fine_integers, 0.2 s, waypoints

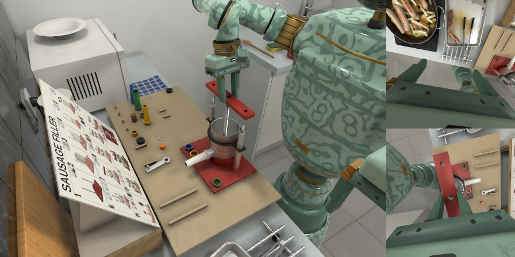R 374 -129 325, 0 21 -98, 100 3 0, 32. L 477 324 412, 0 0 -100, 0 -100 0, 110. Base. Camera 741 336 730, -35 -65 -67, -88 48 -1
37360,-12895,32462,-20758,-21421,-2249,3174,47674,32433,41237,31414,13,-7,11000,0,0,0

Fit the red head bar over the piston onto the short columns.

37322,-12833,32053,-20785,-21409,-2270,0,47657,32443,41239,31414,13,1,11000,3,14,1
